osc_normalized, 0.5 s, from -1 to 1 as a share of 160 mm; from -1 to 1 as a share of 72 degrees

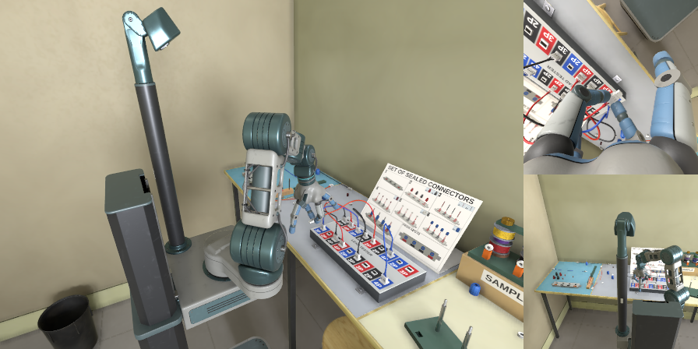R 416 45 157, 21 -1 -98, 2 100 0, 8, tips 0 -13 157, 98 0 156, 0 13 157, -98 0 156. Base. Camera -130 -678 731, 39 83 -40, 89 -45 -5

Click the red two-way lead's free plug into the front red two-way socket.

[0.098, -0.014, -0.466, -0.002, -0.023, -0.016, 1.00, 0.000, 0.000, 0.000, 0.000, 0.000, 0.000, 0.000, 0.000, 0.000, 0.000, 0.000, 0.000, 0.000, 0.000, 0.000]
